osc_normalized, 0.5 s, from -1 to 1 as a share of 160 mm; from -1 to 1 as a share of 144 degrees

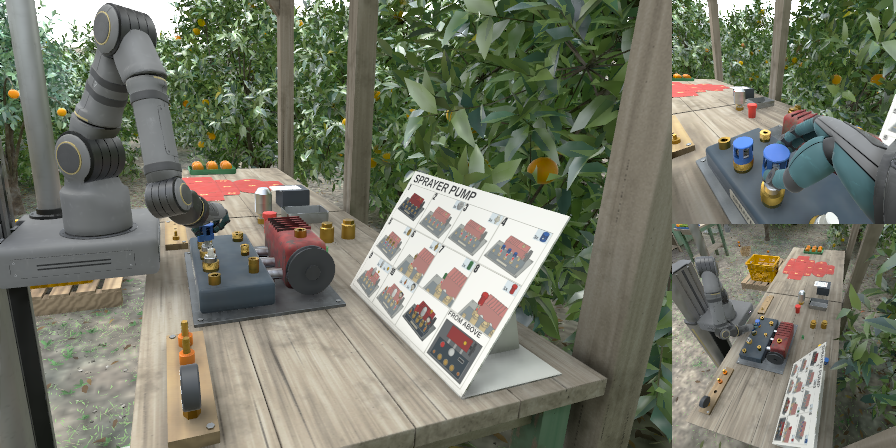R 279 -54 129, -10 67 -74, 92 34 18, 27, tips 14 18 105, 20 59 106, 6 57 105. Base. Camera 204 -1040 412, 35 90 -27, 94 -35 3

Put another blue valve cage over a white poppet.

[0.000, -0.002, -0.139, -0.002, 0.001, 0.000, 0.70, 0.000, 0.000, 0.000, 0.000, 0.000, 0.000, 0.000, 0.000, 0.000, 0.000, 0.000, 0.000]
